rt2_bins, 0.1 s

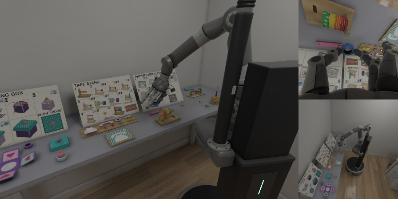R 414 345 143, 13 27 -95, -60 79 14, 34, tips 0 -32 176, 30 105 172, 0 26 178, -30 104 172. Base. Camera -572 516 583, 91 -12 -39, -13 -99 -1

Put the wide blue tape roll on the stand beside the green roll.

0 132 114 133 139 143 108 223 128 129 128 128 128 128 128 126 127 128 128 128 128 128 128
